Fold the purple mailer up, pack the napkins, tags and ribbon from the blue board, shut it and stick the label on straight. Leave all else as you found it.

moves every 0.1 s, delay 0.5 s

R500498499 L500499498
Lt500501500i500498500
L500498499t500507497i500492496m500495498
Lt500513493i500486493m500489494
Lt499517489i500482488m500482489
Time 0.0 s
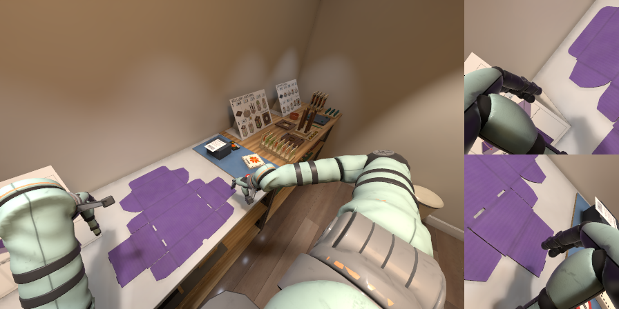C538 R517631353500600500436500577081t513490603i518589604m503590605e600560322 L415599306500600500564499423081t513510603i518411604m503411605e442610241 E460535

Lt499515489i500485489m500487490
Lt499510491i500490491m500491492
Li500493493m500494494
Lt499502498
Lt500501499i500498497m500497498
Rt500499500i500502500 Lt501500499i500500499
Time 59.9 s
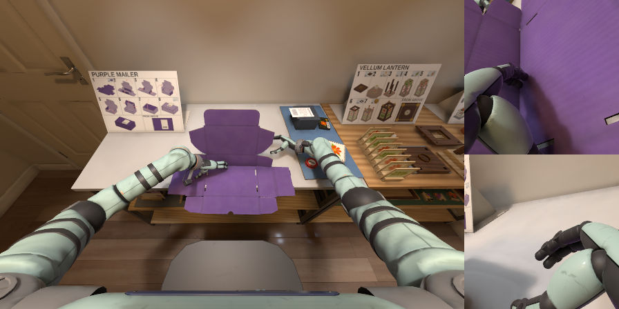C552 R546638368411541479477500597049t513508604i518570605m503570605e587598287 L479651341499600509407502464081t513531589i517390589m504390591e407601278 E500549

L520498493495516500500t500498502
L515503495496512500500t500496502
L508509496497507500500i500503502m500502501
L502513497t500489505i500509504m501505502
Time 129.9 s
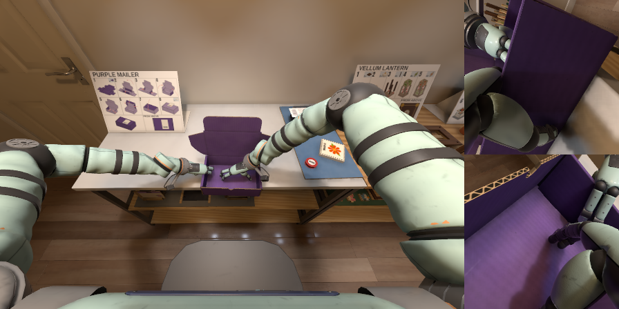C552 R507649332500600497400500503081t512480598i516599598m502603596e560543315 L473646340516590540401517501007t510468603i518448604m504448605e396562297 E500549

R487496513517498500500 L500474499m500498500
R493497508512498500500 L501476498
R499498502i500502499
hold
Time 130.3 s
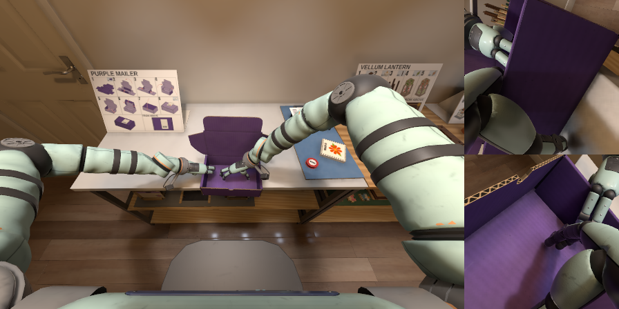C553 R506646332502600499400502501081t513490602i518593600m503601597e560540313 L473645338516590541401517502040t512485605i518433605m504433605e396561294 E500549

hold
R498499503504500500500 L501489499
R496499508508499501500 L501477497
R496500519513498501500 L497466491500498500500
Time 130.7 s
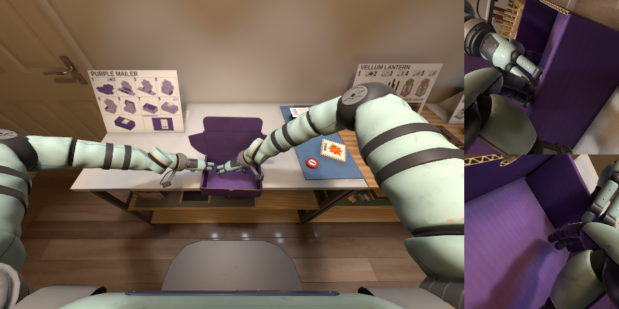C553 R502645337502598519400502499081t513479597i518600598m503601598e566544313 L473638338515589542401516502050t512492605i518430605m504430605e394555294 E500549

R497501530516498501500 L489462485498496500500
R499501530511499501500 L477471489495491498500
R500500526504499500500 L467484498492487496500
R500499524501498500500 L463492502491485496500
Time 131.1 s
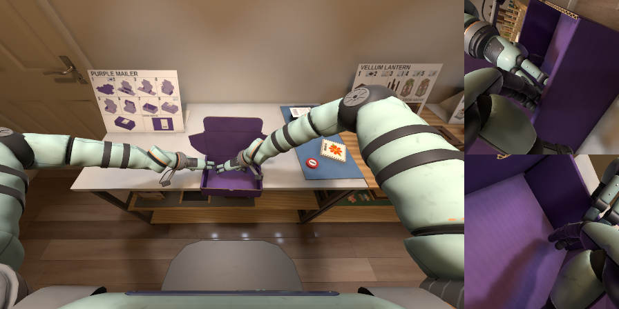C553 R501645338502597523400502498081t513478597i518600598m503601598e567545313 L473634338516589542401516502050t512492605i518430605m504430605e394554294 E500549

R500499523 L462495504491485496500
R501499522501499500500 L463496504492485496500
R502497519501499500500 L464496503492485497500
R502491506 L465495503491484497500
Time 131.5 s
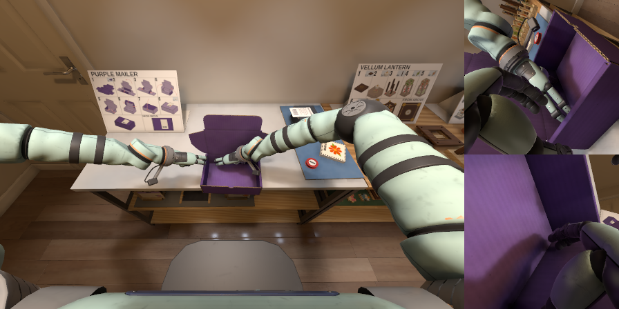C552 R500646353500592539400502496081t513478597i518600598m503601598e566551313 L463621335513592538403519488050t512492605i518430605m504430605e385540287 E500549

R502484491499500500500 L464495504492484497500
R507473479493502501500 L464495504492485497500
R513464472487505501500 L464495503492485496500
R515464473484505501500 L463495504492485497500
